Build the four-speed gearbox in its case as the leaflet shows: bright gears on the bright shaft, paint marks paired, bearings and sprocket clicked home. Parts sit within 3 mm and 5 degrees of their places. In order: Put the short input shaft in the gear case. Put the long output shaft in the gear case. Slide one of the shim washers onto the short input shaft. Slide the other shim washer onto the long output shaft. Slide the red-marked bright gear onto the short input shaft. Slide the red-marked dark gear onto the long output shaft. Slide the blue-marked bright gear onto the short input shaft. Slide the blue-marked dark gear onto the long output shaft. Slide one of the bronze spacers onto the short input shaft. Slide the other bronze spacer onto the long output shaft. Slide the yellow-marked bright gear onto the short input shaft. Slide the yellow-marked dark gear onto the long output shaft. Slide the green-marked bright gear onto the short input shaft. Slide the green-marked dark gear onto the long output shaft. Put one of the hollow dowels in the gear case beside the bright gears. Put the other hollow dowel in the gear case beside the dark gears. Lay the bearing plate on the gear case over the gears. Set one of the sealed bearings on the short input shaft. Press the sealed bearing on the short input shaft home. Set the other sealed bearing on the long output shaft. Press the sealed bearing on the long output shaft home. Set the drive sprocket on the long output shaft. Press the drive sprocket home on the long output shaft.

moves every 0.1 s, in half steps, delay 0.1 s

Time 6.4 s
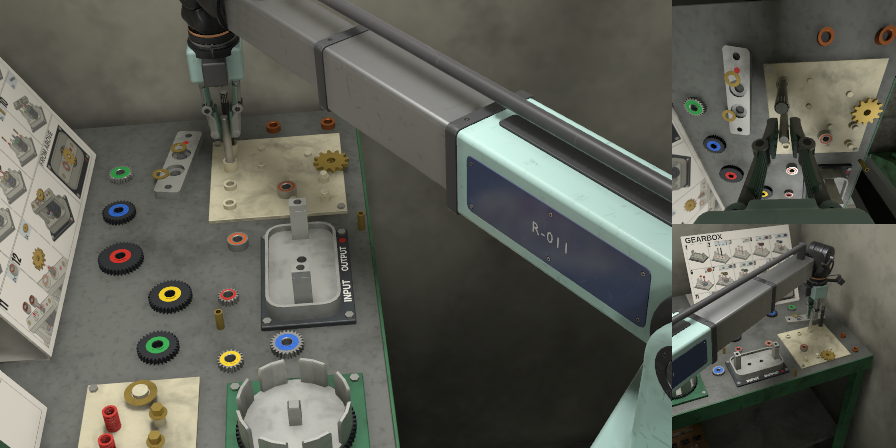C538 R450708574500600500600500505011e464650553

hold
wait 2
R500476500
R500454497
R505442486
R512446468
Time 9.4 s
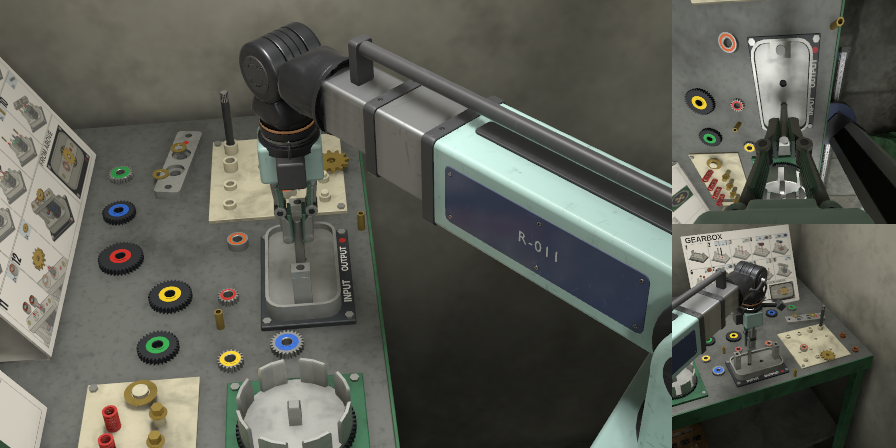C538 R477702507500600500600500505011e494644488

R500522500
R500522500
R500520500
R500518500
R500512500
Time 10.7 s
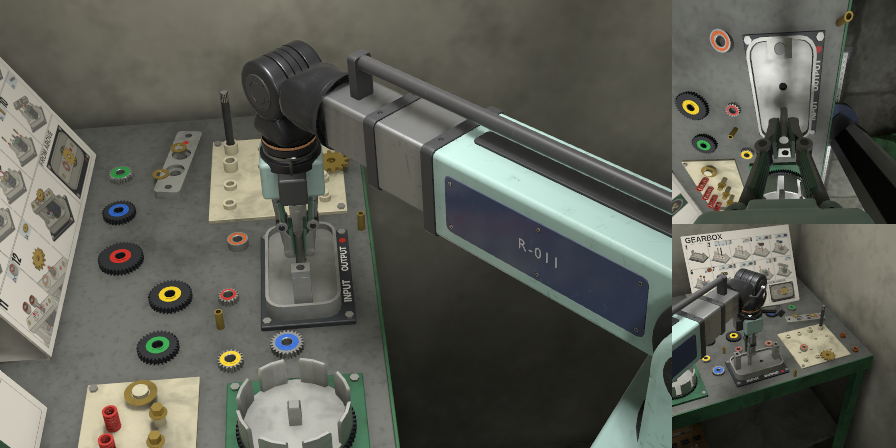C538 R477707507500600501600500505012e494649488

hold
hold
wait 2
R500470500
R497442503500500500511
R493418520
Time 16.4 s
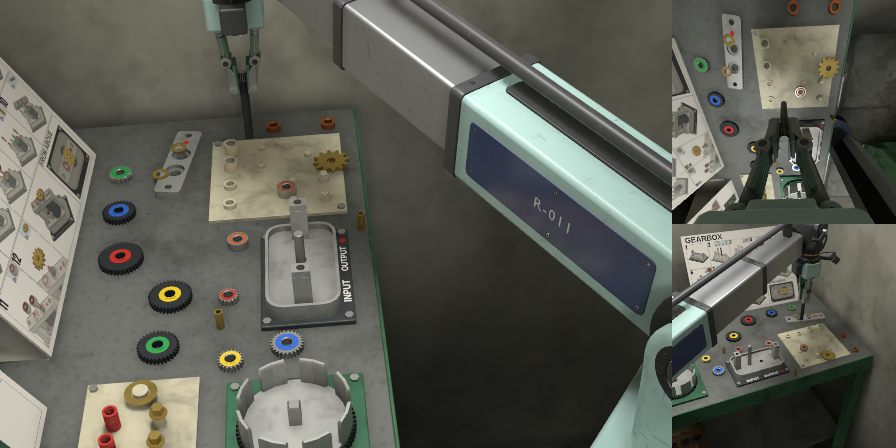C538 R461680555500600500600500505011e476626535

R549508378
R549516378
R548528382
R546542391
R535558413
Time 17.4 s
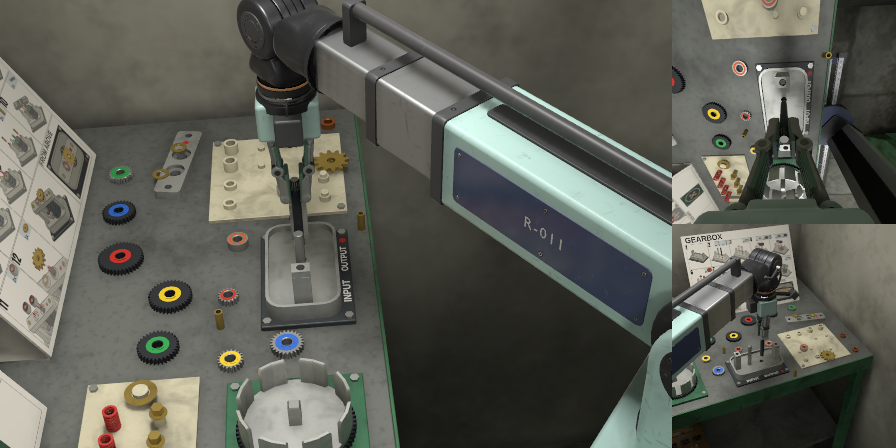C538 R477696517500600500600500505011e493639498

hold
hold
R500500500
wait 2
R500508500
R501516501
R501522501
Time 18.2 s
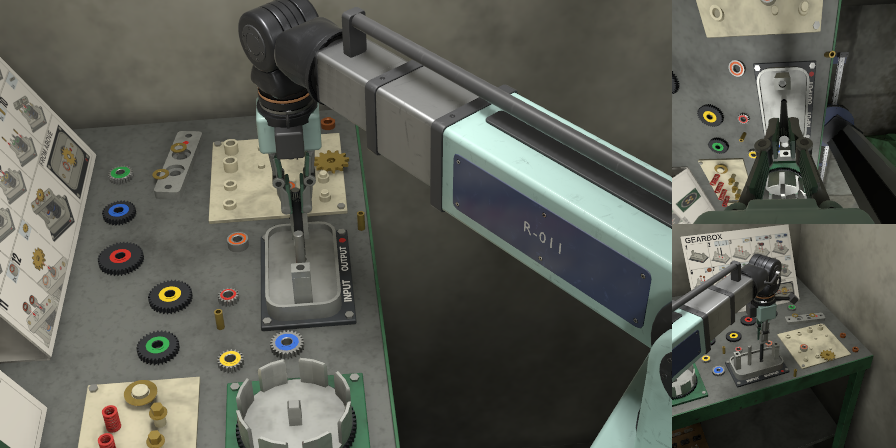C538 R477698517500600500600500505011e493642497

R500522500
R500520500
R500518500
R500512500
hold
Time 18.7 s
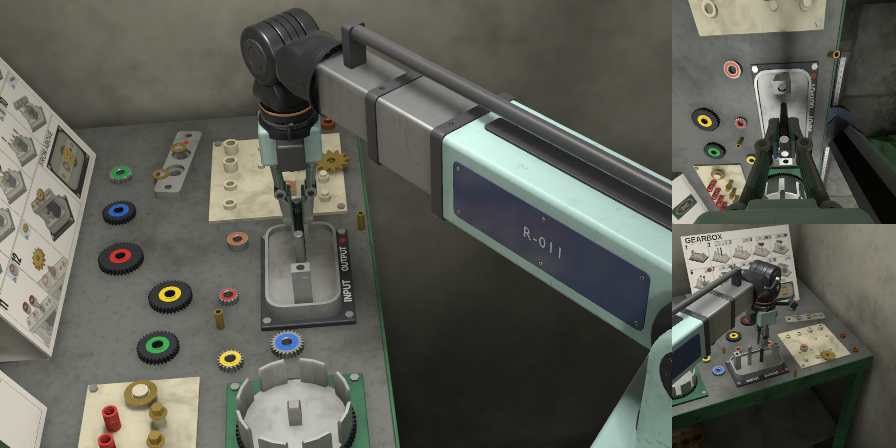C538 R477703517500600500600500505011e493645498

R500502500
hold
hold
R500502500500500500513
hold
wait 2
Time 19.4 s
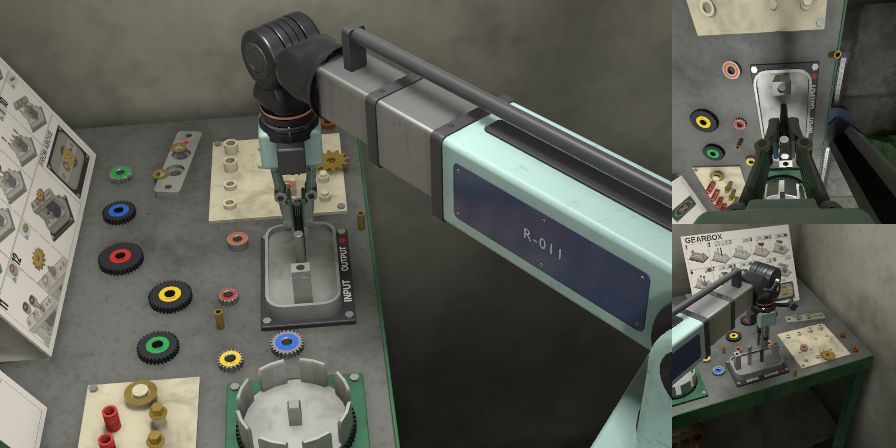C538 R477704517500600500600500505014e493646498

hold
hold
hold
hold
R500474500
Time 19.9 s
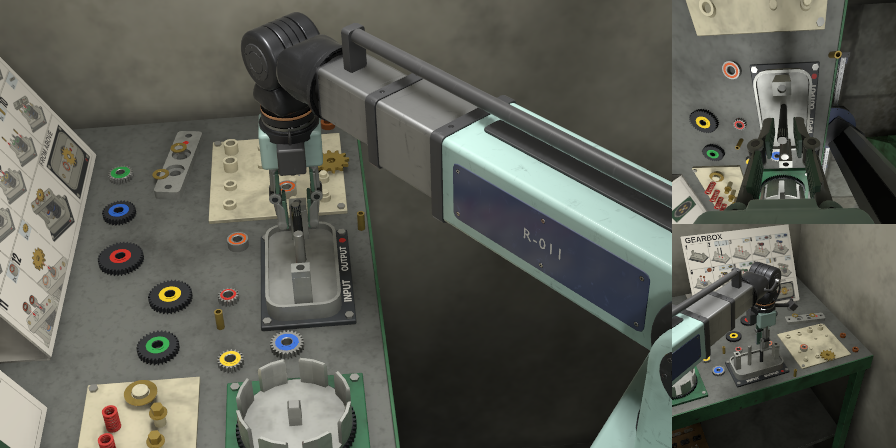C538 R477704517500600500600500505024e493646498

R500448500500500500507
R497428503
R492428509
R471450530503500500500
R451476553506500500500
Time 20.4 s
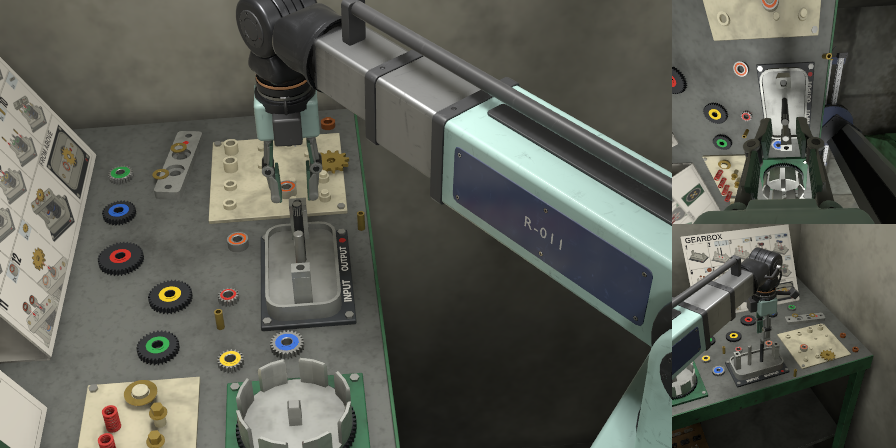C538 R476693518500600500600500505031e492638498

R428496575510500501500
R416506589513500501500
R408510595513500501500
R407514596513500501500
R408518598513500501500
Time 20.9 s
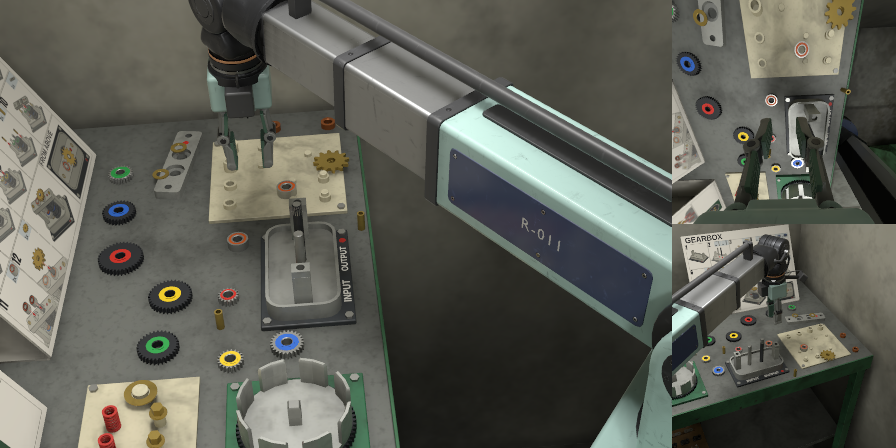C538 R460692534500600507600500505031e479636509

R409522596514500502500
R409526593514500502500
R409532593514500502500
R412540593513500501500
R415548590513500501500
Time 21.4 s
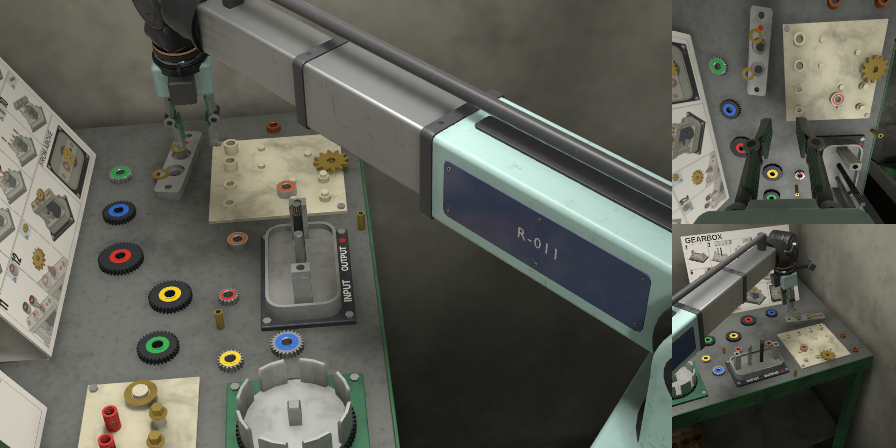C538 R441697555499599517600500505031e460641525

R423564581513500501500
R432576571510500501500
R451582553507500501500
R468576533
R485552514
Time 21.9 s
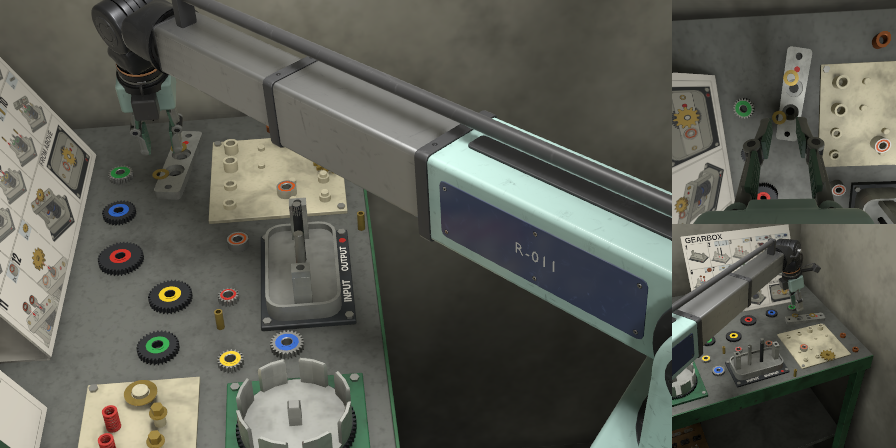C538 R426712570499597524600500505031e444653538

R496526504
hold
hold
R500500500
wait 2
R497510500500498500500
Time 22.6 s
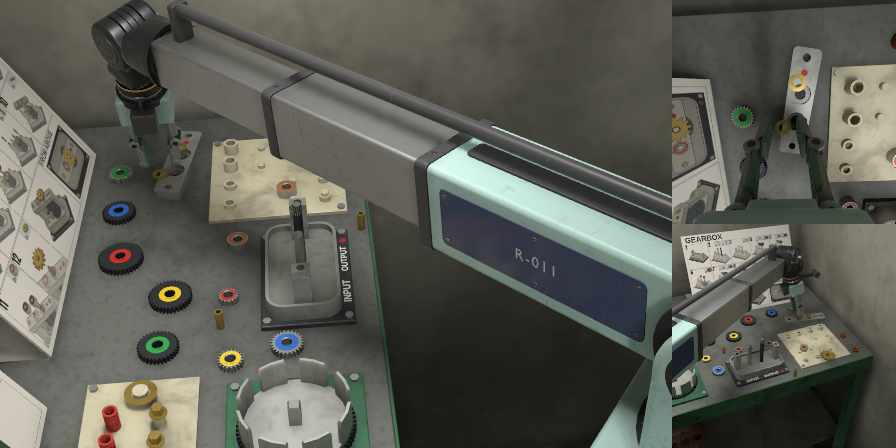C538 R425717571499597524600500505031e443659539

R497522500501496501500
R497526500
R499522501
R500512500500498500500
hold
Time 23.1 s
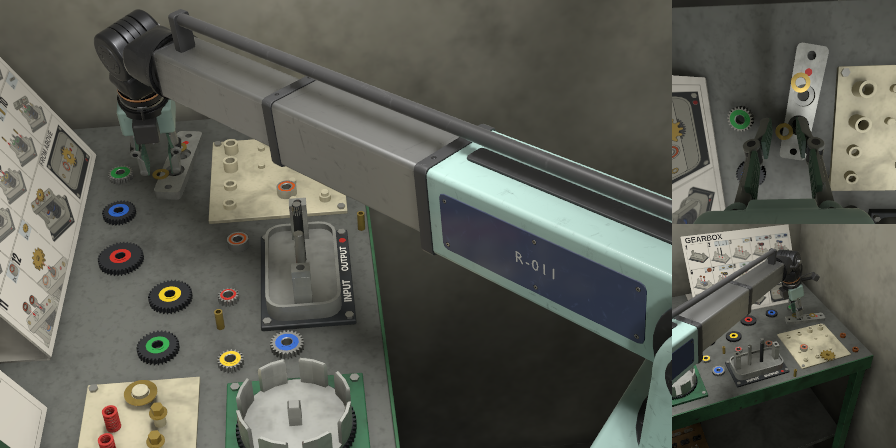C538 R425721571498597525600501507031e443663539

hold
hold
hold
R500500500500500500490
hold
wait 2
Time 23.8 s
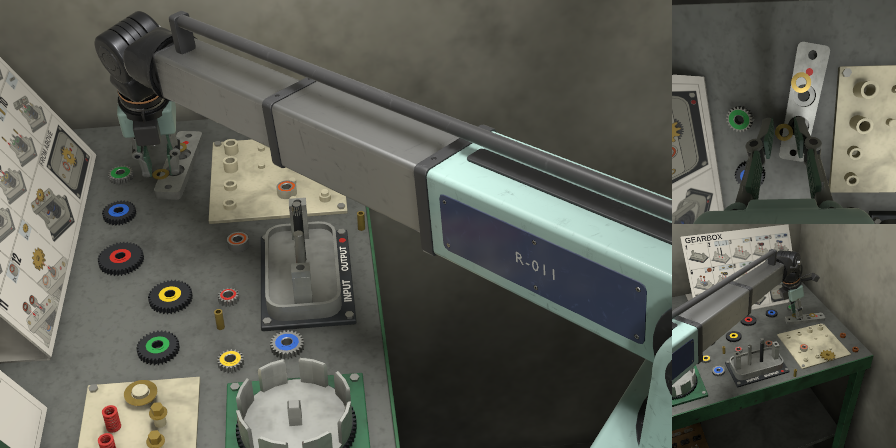C538 R425721571498597525600500508027e443663539

hold
R500500500500500500497
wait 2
R501472499
R505442494
R520412478
R536402457
R556406434
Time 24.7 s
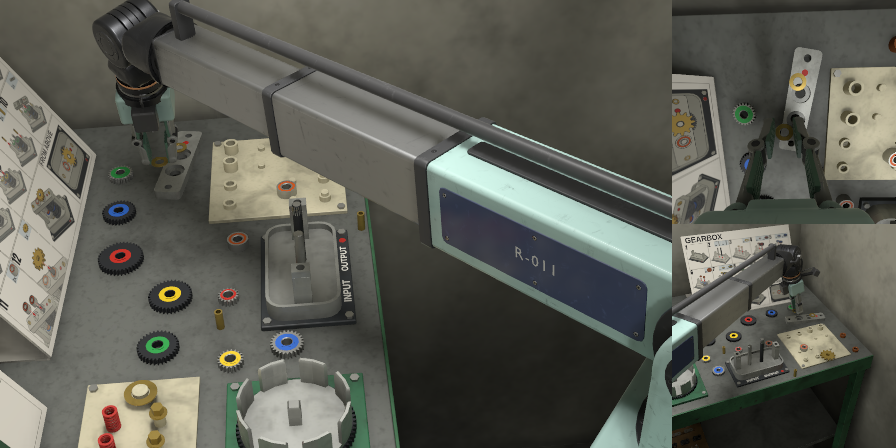C538 R426714570498597525600500507023e444656538

R569422417
R579440405500502500500
R585454399
R586464397
R589472394
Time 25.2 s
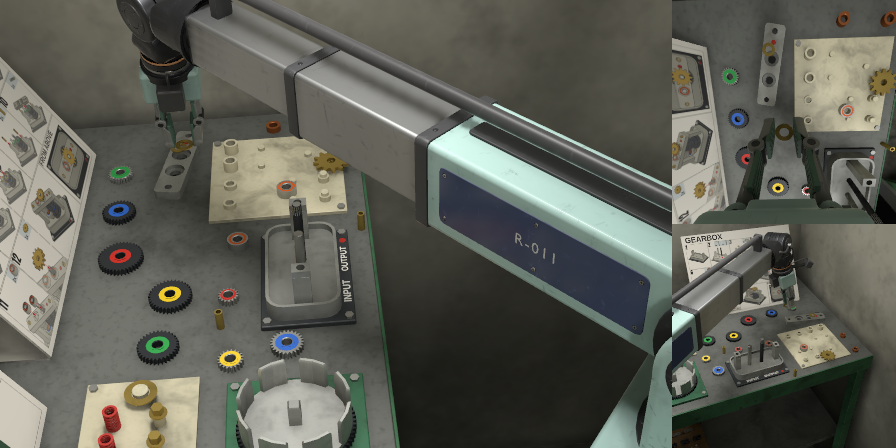C538 R440697553498597525600501507023e458642521

R589480394
R590486393
R590492393
R590498393500502500500
R590506393
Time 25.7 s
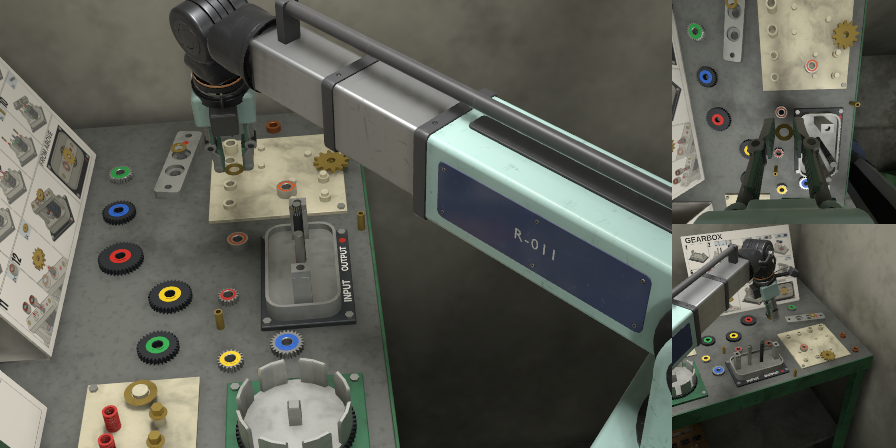C538 R459693531498597525600501507023e478638498

R586512397
R571524414
R553530437
R531526466
R513514485
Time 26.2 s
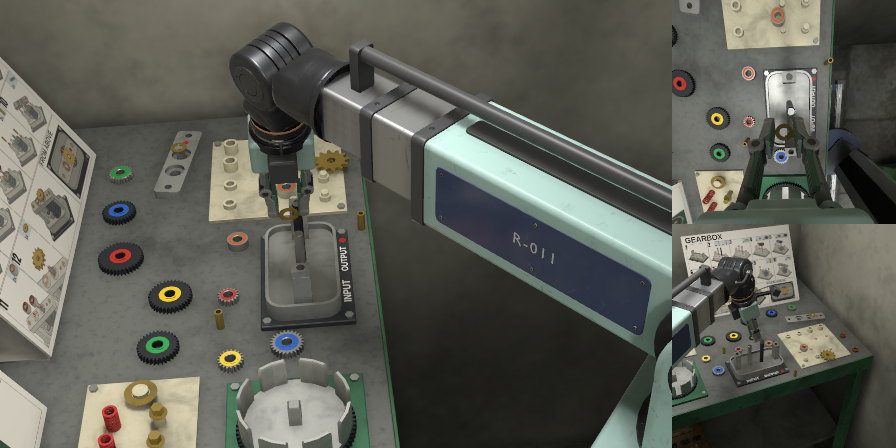C538 R476696511498597525600501506023e494641478

hold
hold
hold
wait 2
R500510500
R500520497
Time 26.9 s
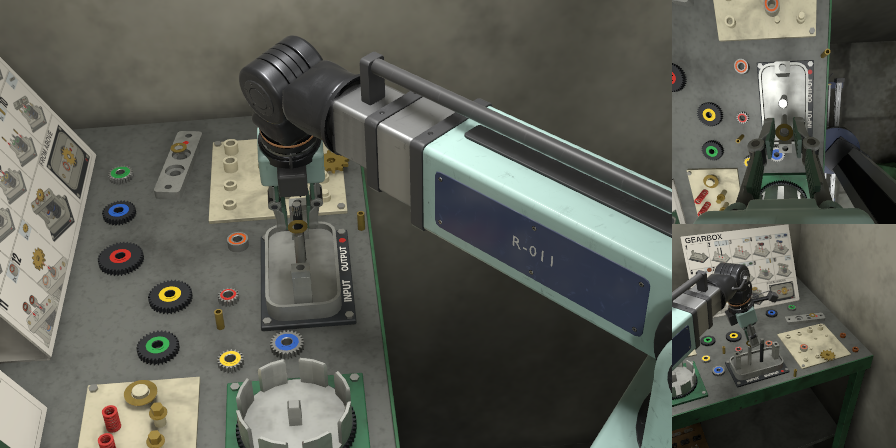C538 R477698509498597525600501506023e496643477

R500528497
R499532499
R500548500
R500564500
R500574500
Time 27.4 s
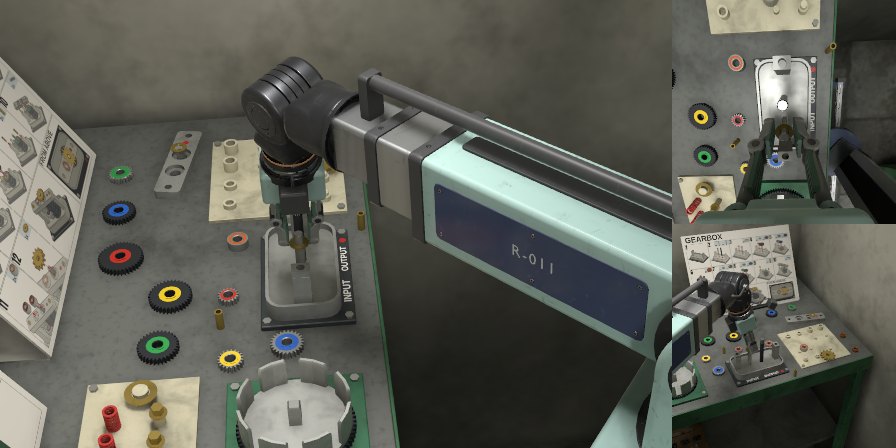C538 R477705508498597525600501506023e496647476

R500572500
R500558500
R500542500
R500524500
R500510500
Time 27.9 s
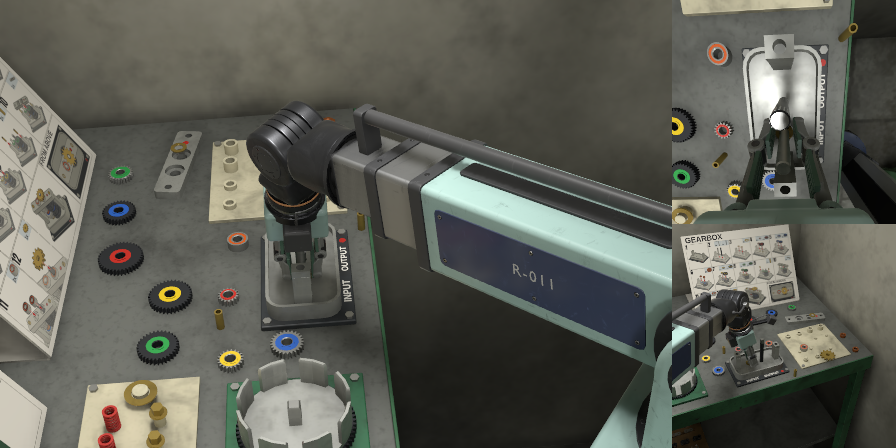C538 R477718508498597525600501506023e496659477

hold
hold
R500504500500500500508
hold
hold
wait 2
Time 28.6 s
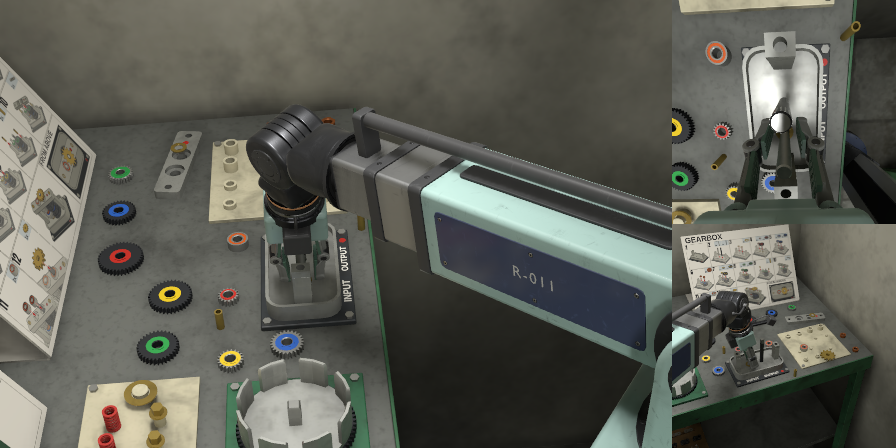C538 R477718508498597525600501506031e495659476

hold
R501476499
R501446499
R500408500
R499390501
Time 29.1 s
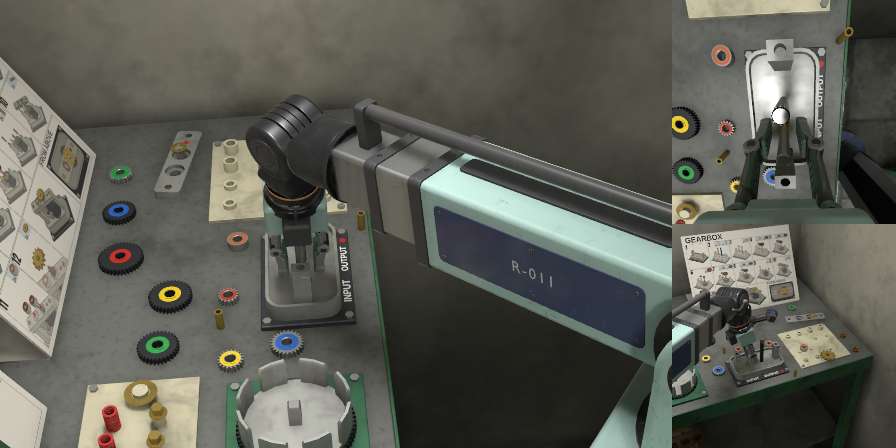C538 R477713508498597525600501506031e496657476

R494396510499498499500
R486416522499492499500
R468442552497474497500
R451462579494456498500
R437478602493442496500
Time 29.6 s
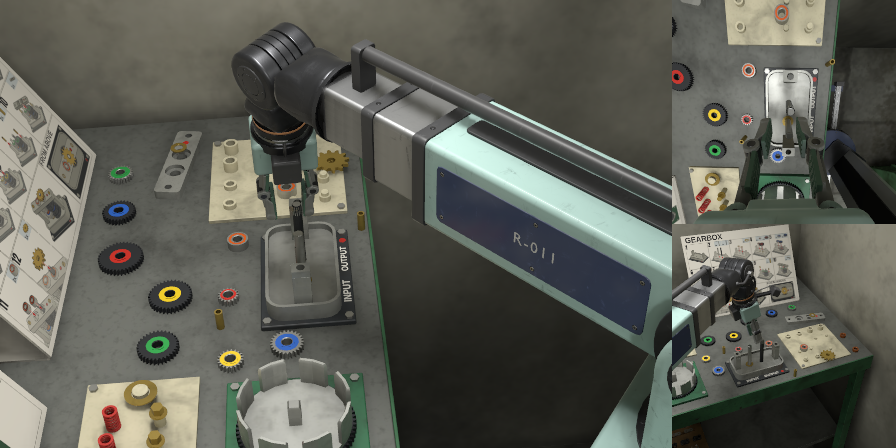C538 R474695513497597524599500514031e494641480

R430488612493436496500
R427496615494434498500
R427500615494432498500
R427504615496432499500
R427508615497432500500
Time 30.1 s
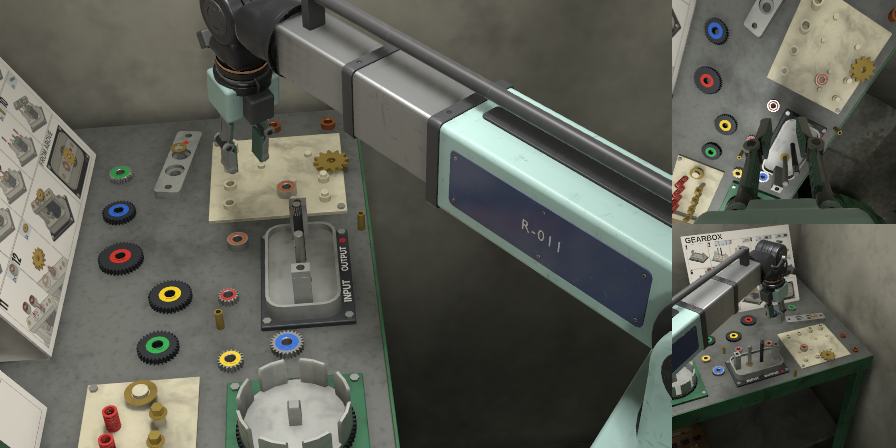C538 R459693537490598515582499558031e482638506

R427514615499432501500
R427518615500432503500
R429524613500432506500
R429530610500432506500
R431538610502434507500
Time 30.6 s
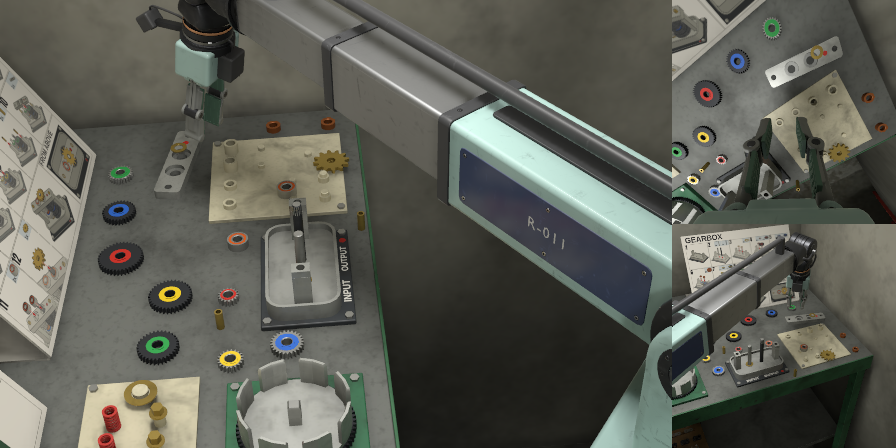C538 R444697561483598507544501590031e470640534

R434548607505436507500
R438562600503440508500
R444576587505448507500
R459582565503462505500
R474578541502478504500
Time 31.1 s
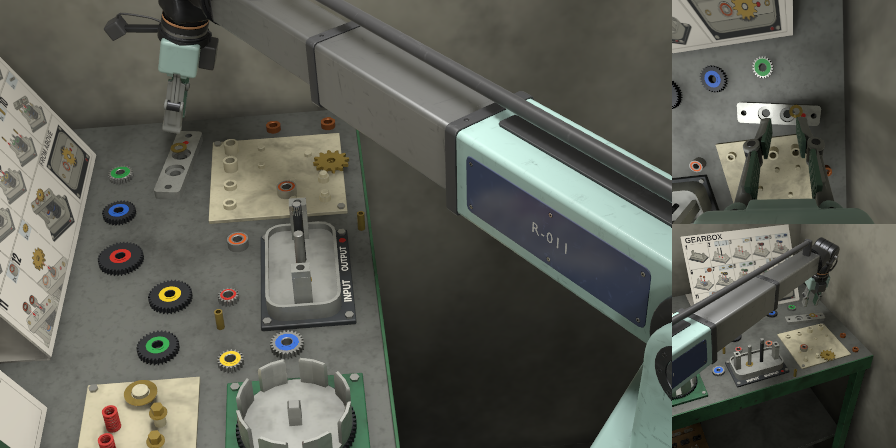C538 R431707581477597500505501600031e459650560

R488552519
hold
hold
R500500500
hold
hold
